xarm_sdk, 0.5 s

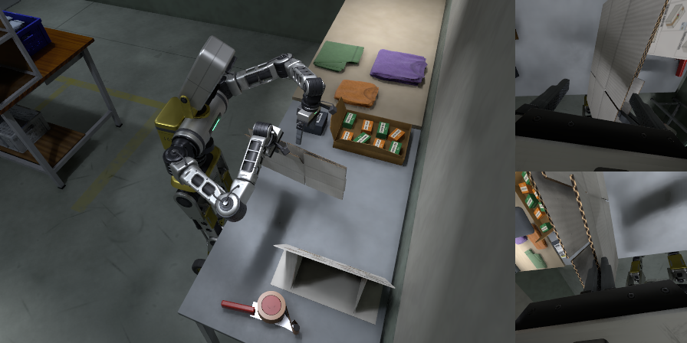R 367 7 349, 11 45 -88, -22 -86 -47, 3. L 468 66 409, -4 -14 -99, -24 -96 15, 110. Base. Camera 645 -933 1411, -23 59 -77, 95 32 -4
right.set_servo_cartesian([367.0, 6.6, 349.2, -152.2, 0.4, -14.0])
right.set_gripper_position(22)
left.set_servo_cartesian([468.4, 66.4, 408.9, 171.6, 0.1, -14.2])
left.set_gripper_position(850)
base.move(0.0, 0.0, 0.0)

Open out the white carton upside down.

right.set_servo_cartesian([366.9, 6.2, 349.6, -152.0, 0.2, -14.0])
right.set_gripper_position(2)
left.set_servo_cartesian([464.6, 60.8, 361.3, 177.4, 0.2, -13.9])
base.move(0.0, -0.1, 0.0)
